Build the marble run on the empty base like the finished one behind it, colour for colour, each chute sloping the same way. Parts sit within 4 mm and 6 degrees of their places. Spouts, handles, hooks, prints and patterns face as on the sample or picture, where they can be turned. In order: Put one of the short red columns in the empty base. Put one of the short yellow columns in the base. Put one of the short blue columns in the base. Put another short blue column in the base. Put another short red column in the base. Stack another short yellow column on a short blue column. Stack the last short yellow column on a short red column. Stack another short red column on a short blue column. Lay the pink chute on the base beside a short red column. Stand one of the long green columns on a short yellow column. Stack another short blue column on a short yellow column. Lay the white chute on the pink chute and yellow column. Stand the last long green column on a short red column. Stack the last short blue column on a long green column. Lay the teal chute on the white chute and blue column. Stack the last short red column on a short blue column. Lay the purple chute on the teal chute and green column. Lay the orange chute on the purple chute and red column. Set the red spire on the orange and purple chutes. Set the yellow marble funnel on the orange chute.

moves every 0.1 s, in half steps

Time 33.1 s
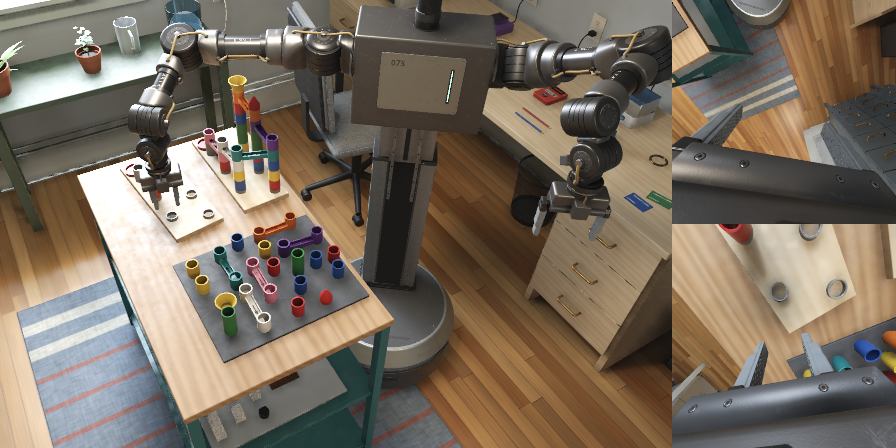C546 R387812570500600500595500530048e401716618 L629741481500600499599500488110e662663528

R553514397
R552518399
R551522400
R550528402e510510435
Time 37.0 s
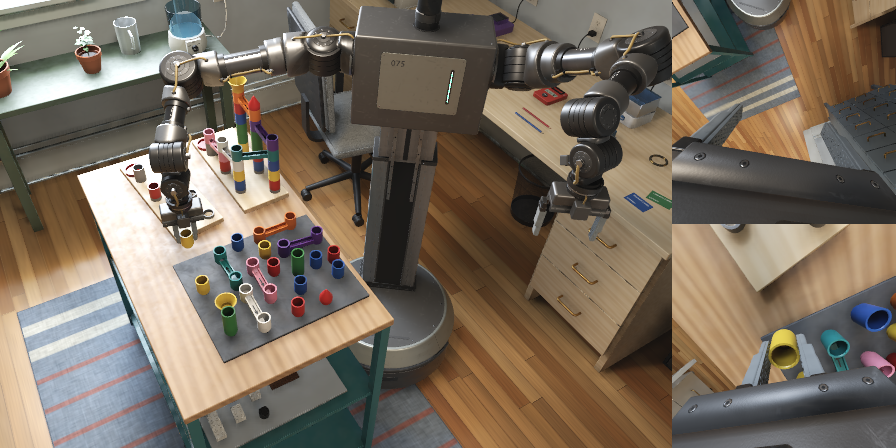C546 R401822553500600500595500530035e402723601 L628741481500600499599500488110e662663528

R466482611
R465486613
R465490613
R464492614
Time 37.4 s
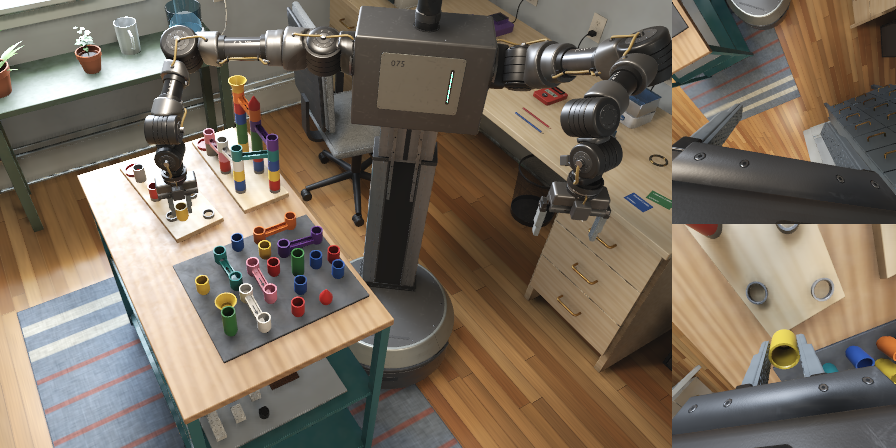C546 R394819575500600500595500530035e401716621 L629741481500600499599500488110e662663528

R463494616e517458620 Le524490519
R463496616
R464502614
R464504617
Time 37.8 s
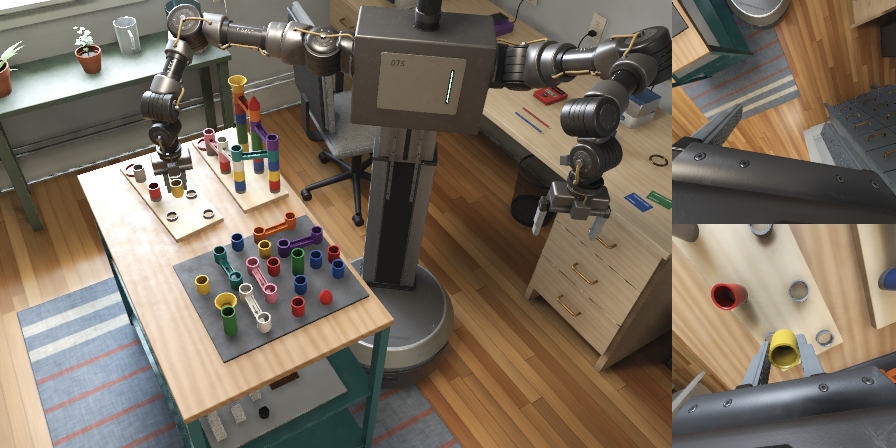C546 R387817599500600500595500530035e404709639 L629741481500600499599500488110e662663528

R463508616
R464512614e528474574
R465520613e528484570
R468530603
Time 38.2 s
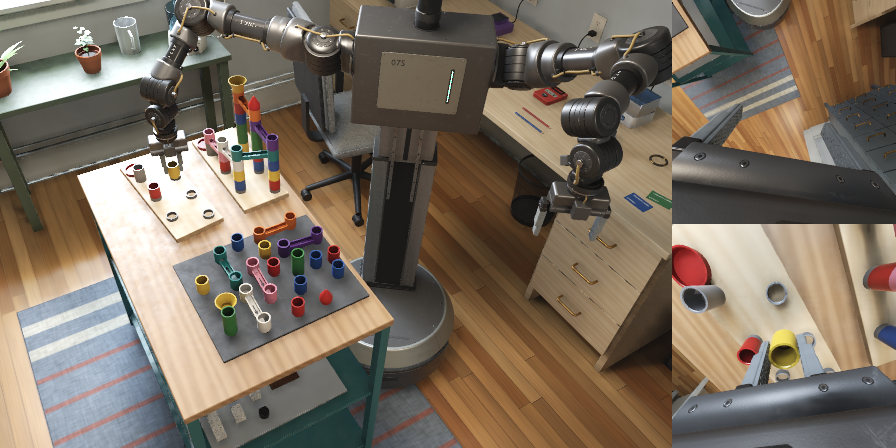C546 R380819622500600500595500530035e408705650 L629741481500600499599500488110e662663527

R475538577
R482542550
R490538522
R496528507
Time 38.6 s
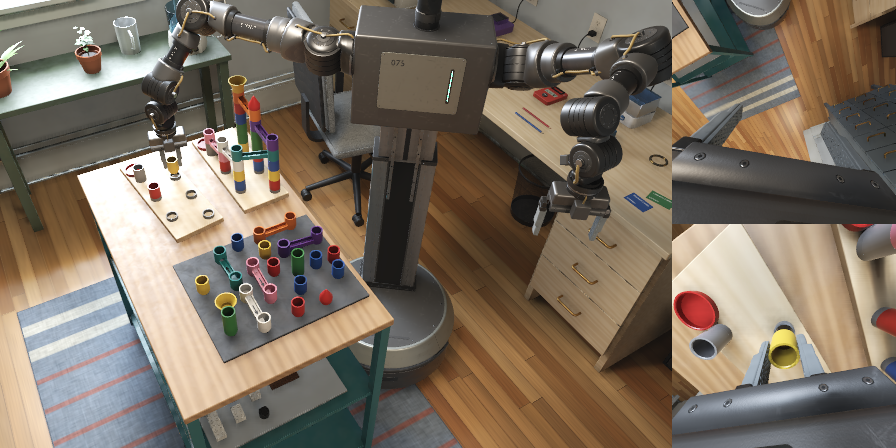C546 R376827635500600500595500530035e408708651 L628741481500600499599500488110e662663527

R499514497
hold
hold
hold
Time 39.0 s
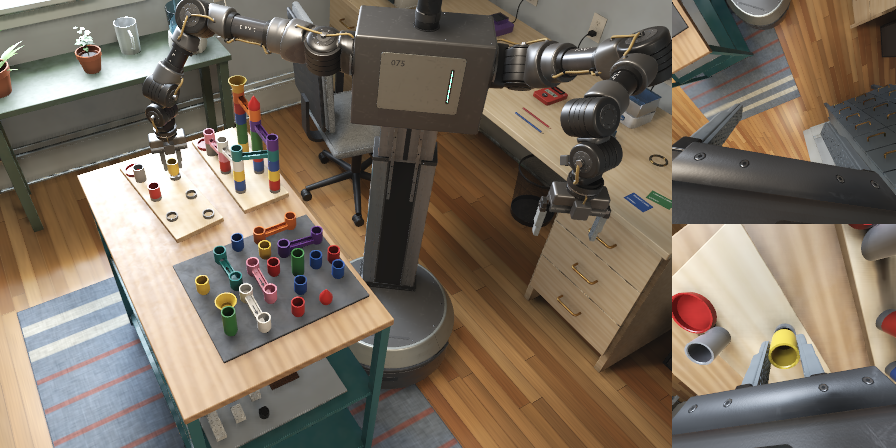C546 R376828634500600500595500530035e408709650 L629741481500600499599500488110e662663527

hold
hold
hold
R501502498
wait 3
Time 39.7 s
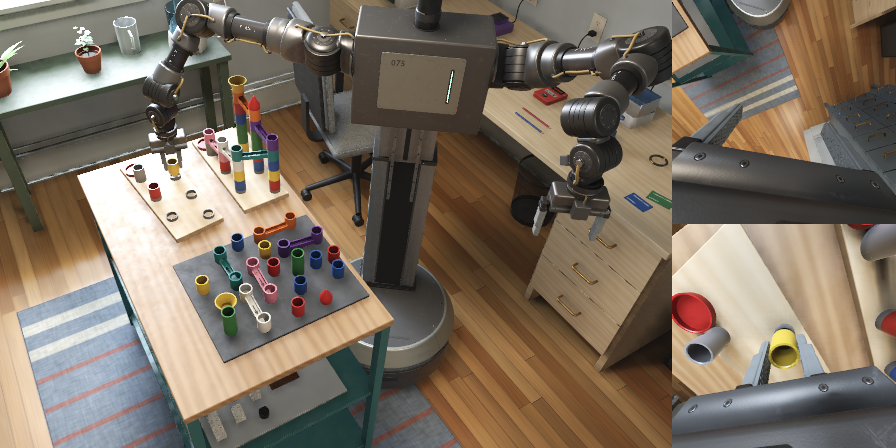C546 R376828635500600500595500530035e408709650 L629741481500600499599500488110e662663527

R499506497
R501510498
R502514496
R500516496
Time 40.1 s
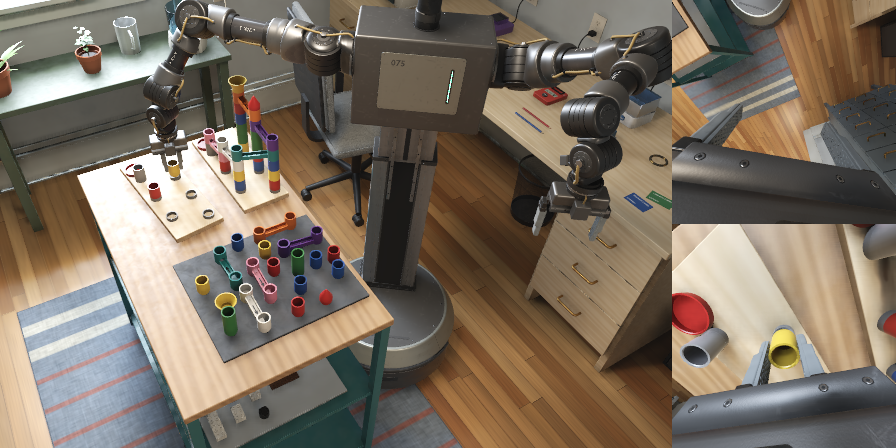C546 R376830634500600500595500530035e408710649 L629741481500600499599500488110e662663527

R499518497
R499522497
R499526497
R499528497
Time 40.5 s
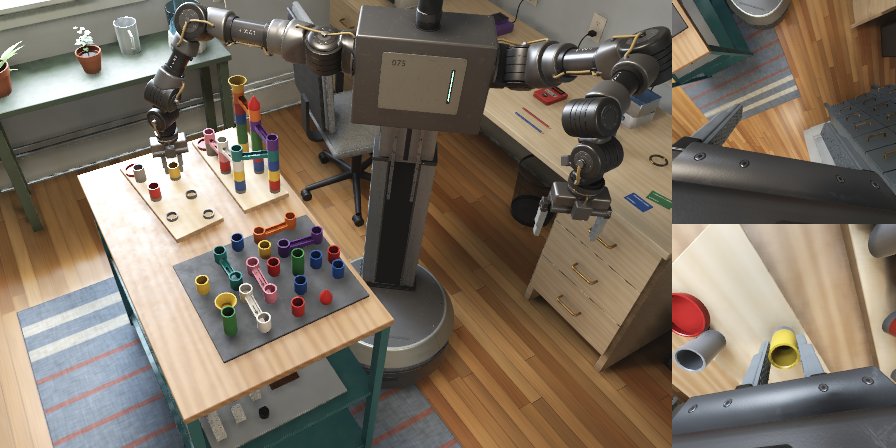C546 R376832634500600500595500530035e407711648 L629742481500600499599500488110e662663527

R499526497
hold
R499518497
R499510497
